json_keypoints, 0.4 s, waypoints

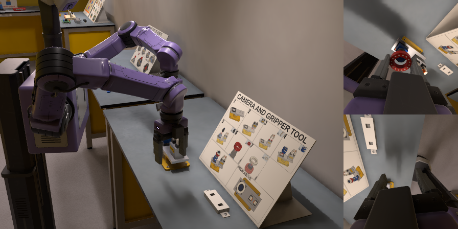R 440 -300 151, 0 0 -100, -87 -50 0, 80. L 456 -17 191, 0 1 -100, 65 -76 0, 57. Base. Camera 353 -1289 723, 8 91 -40, 100 -8 1
{"right": {"points": [440.2, -300.2, 271.3, 483.7, -275.3, 151.3, 396.7, -325.4, 151.4]}, "left": {"points": [456.2, -17.3, 311.5, 481.4, -45.7, 191.4, 431.4, 12.5, 191.6]}, "base": [0.0, 0.0, 0.000]}

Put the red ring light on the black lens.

{"right": {"points": [440.3, -299.6, 271.5, 483.8, -274.7, 151.5, 396.9, -324.8, 151.5]}, "left": {"points": [450.1, -28.3, 293.7, 471.7, -53.4, 173.7, 428.6, -2.4, 173.8]}, "base": [-0.1, 0.0, 0.000]}
